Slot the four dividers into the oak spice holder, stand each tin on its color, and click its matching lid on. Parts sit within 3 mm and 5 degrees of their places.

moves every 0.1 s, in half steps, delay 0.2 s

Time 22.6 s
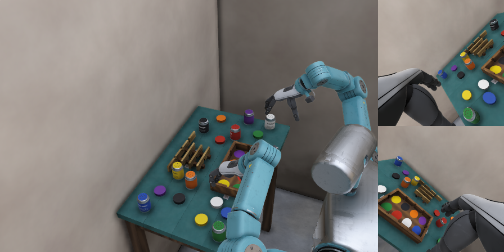C538 R571710524500600500413500550096t515488623i521606624m504606625e644702545 L514717442500600500587500451096t515512623i521394624m504394625e512689363

hold
B504497498
B513489493
B525479487
B535471482
B541466478
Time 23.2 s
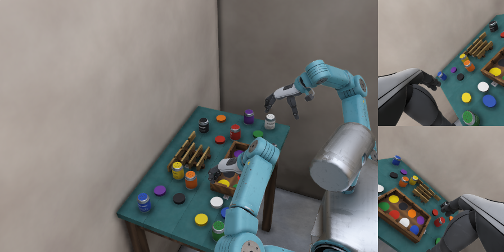C538 R571710531500600501414500551096t515488623i521606624m504606625e644702551 L513717450500600501586500449096t515512623i521394624m504394625e509689372

B542465478
B538468480
B529475484
B518484490
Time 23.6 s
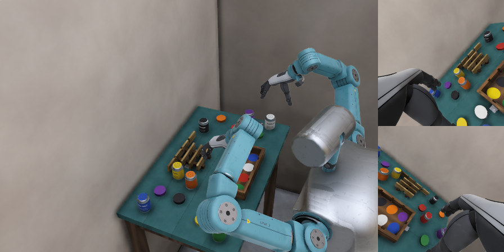C538 R571711557500600500418500557096t515488623i521606624m504606625e645702571 L507717480500600500582500443096t515512623i521394624m504394625e499689401

hold
hold
hold
hold
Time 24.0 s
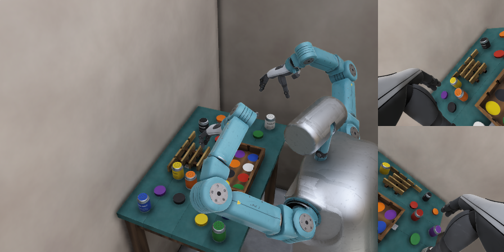C538 R572710563500600500419500558096t515488623i521606624m504606625e646702577 L507717488500600500581500442096t515512623i521394624m504394625e497689409

hold
hold
hold
R485508499t500504501i500497501m500496500 L500506494500506500500t500497501i500503501m500504500
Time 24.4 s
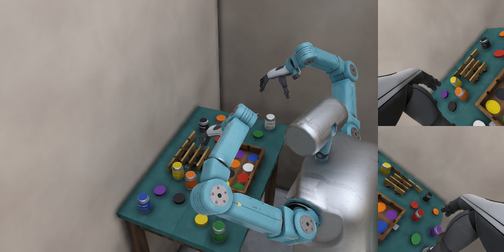C538 R572710563500600500419500558096t515488623i521606624m504606625e646702577 L507717487500600500581500442096t515512623i521394624m504394625e497689409

R469518501t500509501i500491501m500491500 L499516486500512500500t500491501i500509501m500509500
R445532501500498500500t500511501i500489501m500488500 L496528474500522500500t500489501i500511501m500512500
R426542502500496500500t500512500i500488500m500488500 L495534464500530500500t500488500i500512500m500512500
R412550503500496500500t500512500i500489500m500488500 L494540460500536500500t500489500i500511500m500512500
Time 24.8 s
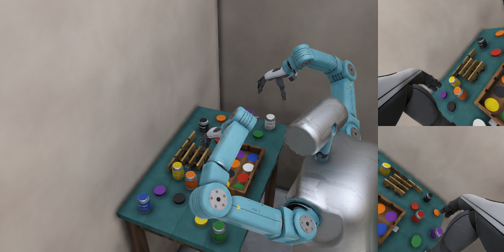C538 R566714563500600500418500558086t515496624i521597626m504598625e643702577 L507720485500600500576500435086t515504625i521403626m504402625e495693405

R406552503t500512500i500489500m500488500 L495544456500538500500t500488500i500511500m500512500
R405554501500496502500t500514500i500489500m500488500e437498503 L495546456500538500500t500495500i500502500m500502500
R405554501500496502500t500513500i500489500m500488500e436498499 L495546456500538498500t500491500i500504500m500502500
R406554503500496502500t500511500i500488500m500488500 L495544456500538498500t500497500i500503500m500503500
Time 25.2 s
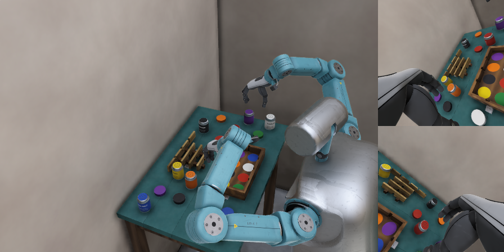C538 R547725563501600500417500556057t515511624i521583626m504583625e630702579 L506729476499600500556501417061t515492624i521415626m504415625e492704391

R404556505500496500500t500509500i500488500m500488500 L493544456500538500500t500496500m500503500
R406554503500496500500t500509500i500487500m500488500 L493544456500538500500t500501500i500501500
R406554503500496502500t500509500i500494500m500495500 L495544456500538500500t500501500m500501500
R406554503500496502500t500508500i500494500m500495500 L495546456500538500500
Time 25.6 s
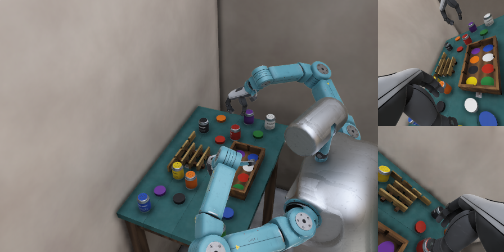C538 R530735564501600500415501553033t515522624i521570626m504570625e619702578 L505737468500600501535501406055t515488624i521418626m504417625e493713381

R406554503500496502500t500504500m500496500e425516481 L495546456498540500500
R404554503t500500499m500499500 L495544456498540500500
R404552503500496502500t500505498i500495498m500497499 L495544456500538500500
R404554503t500501500i500498500m500499500 L493546456500538498500
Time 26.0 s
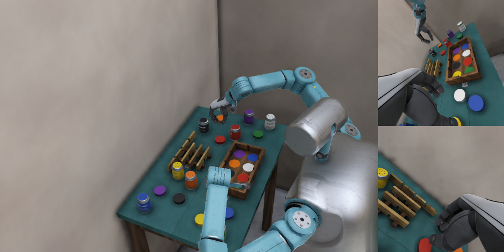C538 R508747564501600500414501551018t515530624i521563626m504563626e598707574 L504748457499600500504500400056t515489624i521417626m504417625e500724366

R404552503500496502500t500506499i500496499m500497499 L493546456500538498500
R406552503500496502500t501508498i500495499m500497499 L496544458500538500500
R406552503500496502500t500499501i500502500m500501500 L497542462500534502500
R412552503m500501501 L497536472498524500500
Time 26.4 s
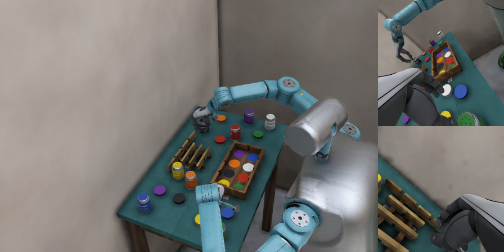C538 R488758564501600500412501548009t515535623i521558625m504561625e581715565 L503757448500600501477501403056t515489624i521417626m504417625e506728358

R420550503500498502500 L498530482498516500500
R443540502 L500516492
R466528502500498502500 L500506498
R486514501
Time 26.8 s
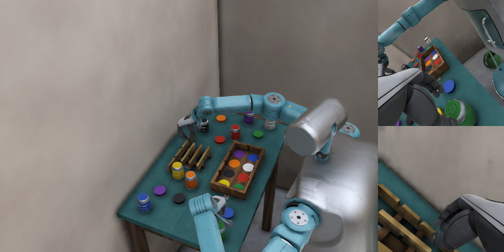C538 R472769564501600499412501547015t515532625i521562625m504562626e566724550 L503763444500600500465500406056t515489624i521417626m504417625e509730355

R496504501
hold
hold
hold
R496516501
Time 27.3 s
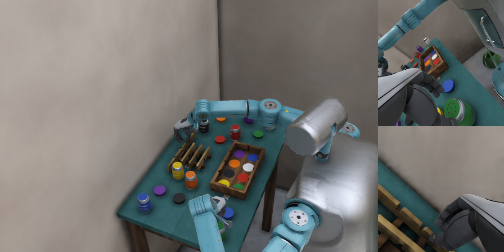C538 R470770565500600500411500546015t515531625i521562625m504562626e564725548 L503763444500600500465500406056t515489624i521417626m504417625e509730355

R494530500t500504500i500498500m500497500
R496538499t500506500i500496500m500494500
R498534500t500506500i500496500
R500522500t500506500i500495500m500494500
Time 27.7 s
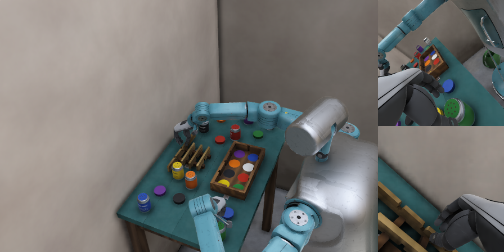C538 R470775565500600500411500546011t515534625i521561625m504560626e564728546 L503763444500600500465500406056t515489624i521417626m504417625e509730355

R500508500t500501499i500495500m500499499
R500502500t500500499i500495500
Rt500506498i500499499m500497498
Rt501512497i500497498m500496499
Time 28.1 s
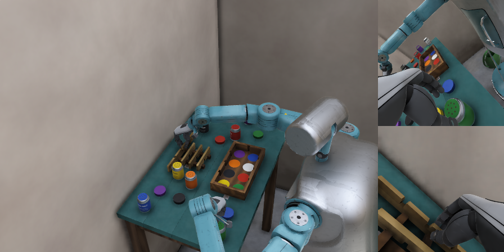C538 R470778565500600500411500546006t515535625i521556626m504557625e564729547 L503763444500600500465500406056t515489624i521417626m504417625e509730355

Rt501517495i499494497m500494498
Ri499492497
Rm500493497
hold
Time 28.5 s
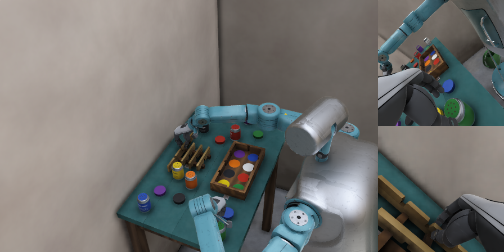C538 R470778565500600500411500546004t515538624i521557625m504557626e564729547 L503763444500600500465500406056t515489624i521417626m504417625e509730355

R500498500t502514495m501493497
R500486500
R500466500
R504440499e507462504
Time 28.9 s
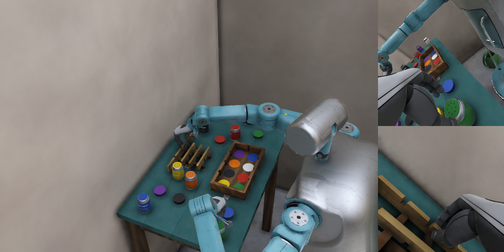C538 R470777564500600500411501546004t515538624i521556625m504557626e564729547 L503763444500600500465500406056t515489624i521417626m504417625e509730355

R511418493
R524408488
R537410476500498500500
R560436467
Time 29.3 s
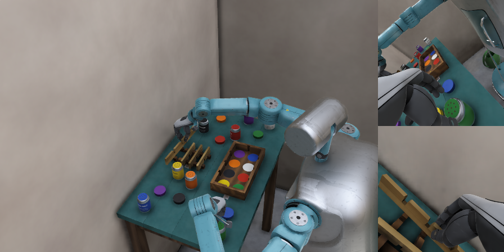C538 R472762563500600500411500546003t516538624i521557625m504556625e566720549 L503763444500600500465500406056t515489624i521417626m504417625e509730355

R578464456
R589494451e576466564
R592510448
R594520448
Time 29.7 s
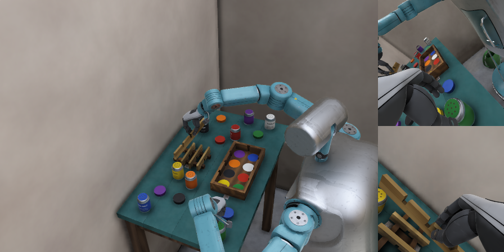C538 R486753555499600501411499546003t516538624i521557625m504556625e580711562 L503763444500600500465500406056t515489624i521417626m504417625e509730355

R592522446
R590522447
R590522447500498498500e547492525
R592522448e545492522
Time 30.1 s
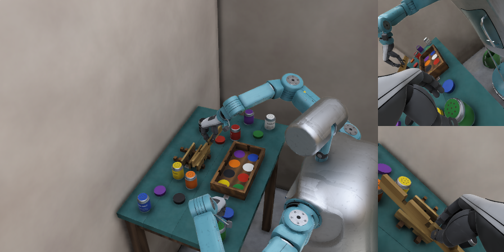C538 R506757544499600501411499546003t516538624i521557625m504556625e592709571 L503763444500600500465500406056t515489624i521417626m504417625e509730355

R592522448t500514496m500493497e537490516
R585524452
R574522457
R554520468
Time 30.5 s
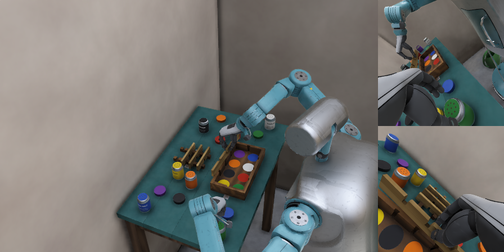C538 R524762534499600501411499545003t516537625i521557625m504556625e600708574 L503763444500600500465500406056t515489624i521417626m504417625e509730355

R532518480
R514512490
hold
hold
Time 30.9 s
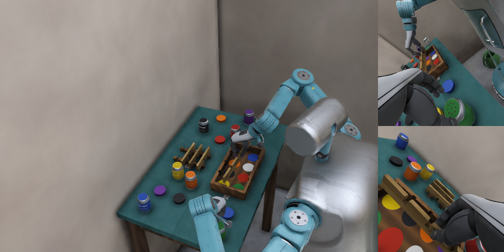C538 R532765530500600500411499545003t516537625i521557625m504556625e601708575 L503763444500600500465500406056t515489624i521417626m504417625e509730355

hold
R500502500500496498500
R500502500500494498500
R500502500500494500500
R500502498502494500500
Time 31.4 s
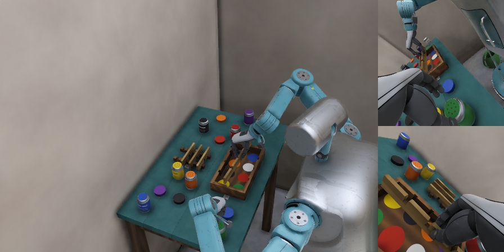C538 R533765530501600500410501543003t516537625i521557625m504556625e601709576 L503763444500600500465500406056t515489624i521417626m504417625e509730355

R500504498502494500500
R500504498
R502504500500496500500
R502504500500494500500
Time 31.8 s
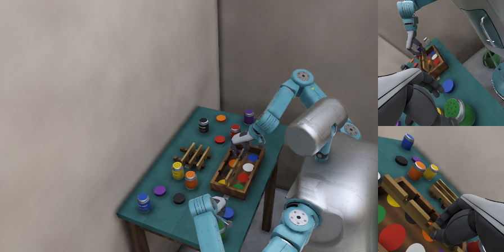C538 R533766529501600501408500540003t516537625i521557625m504556625e601709576 L503763444500600500465500406056t515489624i521417626m504417625e509730355

R500506500t499514495
R500508498
R500508498
R500508498
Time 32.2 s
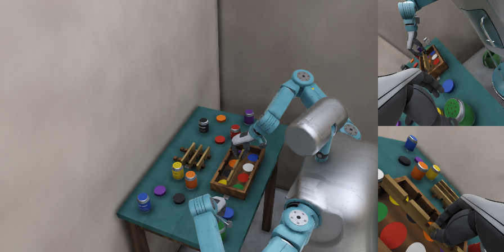C538 R533767529501600501407500537003t515537625i521557625m504556625e602710576 L503763444500600500465500406056t515489624i521417626m504417625e509730355

R498508500
R500508500498500500500
R500510500496500501500
R500510502
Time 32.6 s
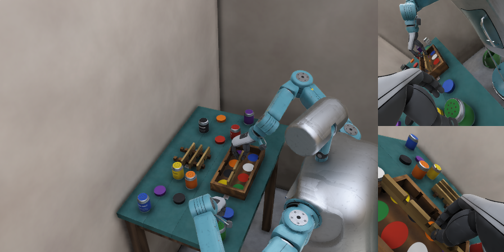C538 R533769529501600501407500537003t515537625i521557625m504556625e601711576 L503763444500600500465500406056t515489624i521417626m504417625e509730355

hold
hold
hold
hold
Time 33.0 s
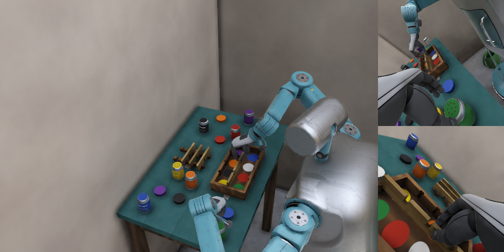C538 R533770529500600500407501537003t515537625i521557625m504556625e602712577 L503763444500600500465500406056t515489624i521417626m504417625e509730355

R502504500499500502500
R502508500499500504500
R502512501
R500516502499500502500e502504501
R500518500
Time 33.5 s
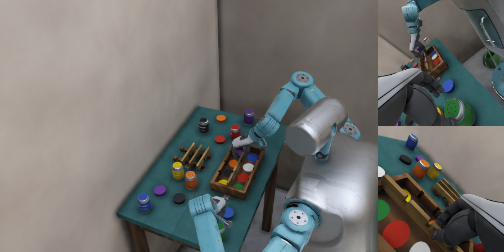C538 R533771529499600499407499537003t515537625i521557625m504556625e602714578 L503763444500600500465500406056t515489624i521417626m504417625e509730355

R500518500
R500516500
R500514500t499510496i500494498m501495497
R500510500t500503499i500498499m500498499
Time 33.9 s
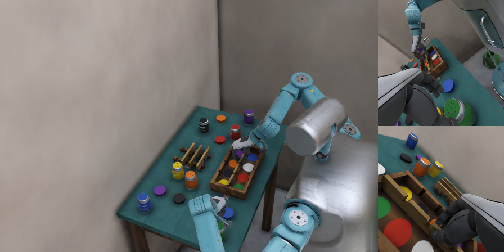C538 R533775529498600498407499537003t515537625i521557625m504556625e602715578 L503763444500600500465500406056t515489624i521417626m504417625e509730355

R500508500t500499500i500501500m500501500
Rt500499500i500502500m500502500
R500498500t500499500i500502500m500502500
R498484500t500498500i500502500m500503500
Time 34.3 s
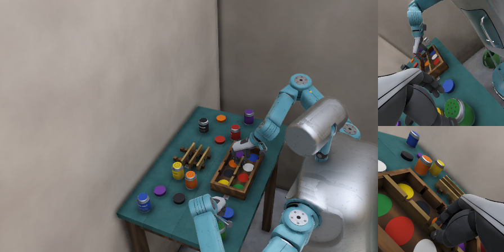C538 R533777529498600498407499537006t515536625i521558625m504557625e602716578 L503763444500600500465500406056t515489624i521417626m504417625e509730355

R495468503t500494500i500505500m500505500
R476452510t500495499i500504500
R453444518502502500500t500497499i500502500
R427458528t500500499e470478481
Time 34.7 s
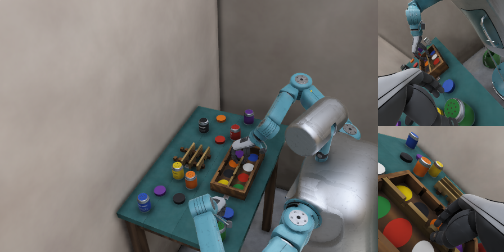C538 R532773530498600498407499537014t515532625i521561625m504561625e602713578 L503763444500600500465500406056t515489624i521417626m504417625e509730355

R410478535500504500500t500501500e460490479
R403498541500504500500
R403506541500504500500
R400508539502504500500
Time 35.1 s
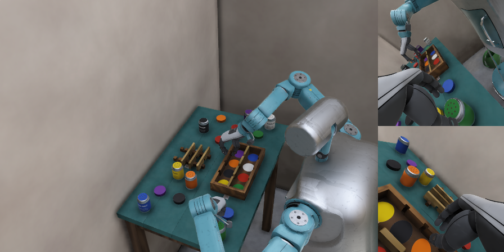C538 R519765535498600499408499539016t515531624i521562625m504562625e597711574 L503763444500600500465500406056t515489624i521417626m504417625e509730355

R400510539502504500500e439514464
R400510539502504500500
R403510541502504501500
R408512537500504502500
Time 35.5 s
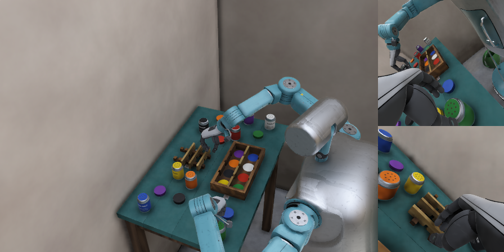C538 R496767544500600499409501542016t515531624i521562625m504562625e582715566 L503763444500600500465500406056t515489624i521417626m504417625e509730355

R416514533
R440516523502502501500
R463516515502502501500
R483510508
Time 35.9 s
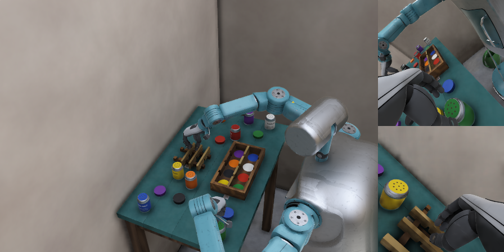C538 R478769551500600499410501544016t515531624i521562625m504562625e570721555 L503763444500600500465500406056t515489624i521417626m504417625e509730355

hold
hold
hold
R500516500
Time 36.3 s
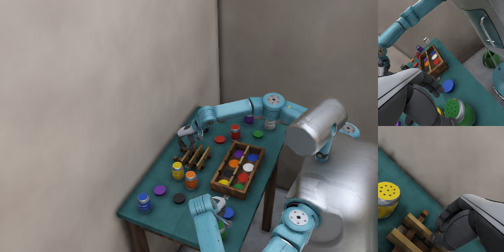C538 R474771552500600500410500544016t515531624i521562625m504562625e569722553 L503763444500600500465500406056t515489624i521417626m504417625e509730355

R500532500t500503500i500498500m500497500
R500540500t500505500i500496500m500495500
R500534500i500495500m500495500e498510500
R500520500t500505500i500495500m500495500
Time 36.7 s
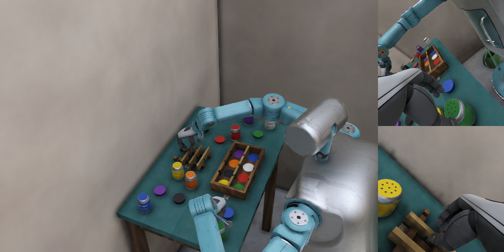C538 R474775552500600500410500544013t515533624i521562625m504561625e569725554 L503763444500600500465500406056t515489624i521417626m504417625e509730355

Rt500504500i500495500m500495500
Rt500499500i500495500m500499500
Rt500504498i500498499m500499499
Rt501510497i500496498m500498498
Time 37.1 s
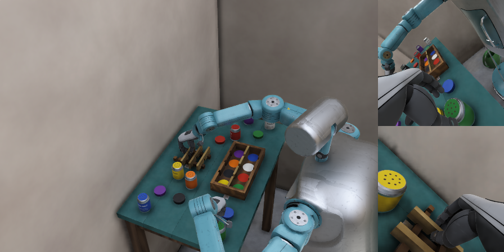C538 R474778552500600500410500544006t515536625i521557626m504557626e569725554 L503763444500600500465500406056t515489624i521417626m504417625e509730355

Rt502516495i500494497m500496498
hold
Rt501513496i499492497m500495498
hold
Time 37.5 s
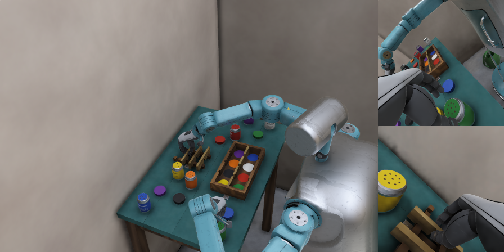C538 R474778552500600500410500544004t515537624i521556625m504557625e569725554 L503763444500600500465500406056t515489624i521417626m504417625e509730355

R500498500
R500484500
R500466498
R505438495500496500500
R512420489500490500500
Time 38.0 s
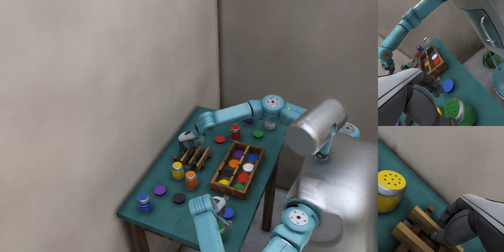C538 R474776552500600500410500544004t515537624i521556625m503556625e569723554 L503763444500600500465500406056t515489624i521417626m504417625e509730355

R522424480500478500500
R534444469500468500500
R539472466500464500500e538482536
R541492465500462500500e535492535
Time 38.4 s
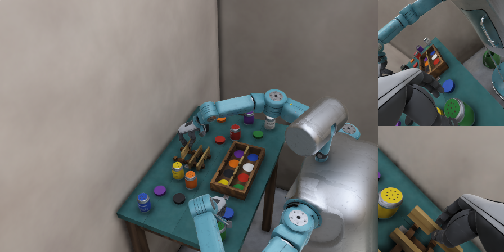C538 R478762549500600500406500534004t515537624i521556625m503556625e573717558 L503763444500600500465500406056t515489624i521417626m504417625e509730355

R540504463500462498500e532502531
R540504463498462499500e530508530
R541506465500462498500e527510526
R541504465500462500500e527510524
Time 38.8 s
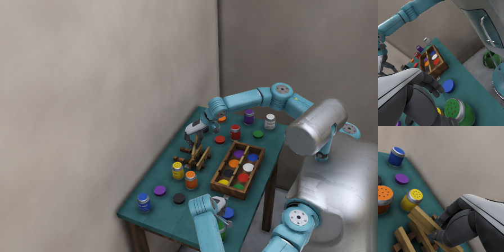C538 R485760542499600501401499511004t515537624i521556625m503556625e579716563 L503763444500600500465500406056t515489624i521417626m504417625e509730355

R540502463500462500500e524510521
R540504463500462498500e521512518
R538504464498462499500e516514515
R541504465498462500500e516512515
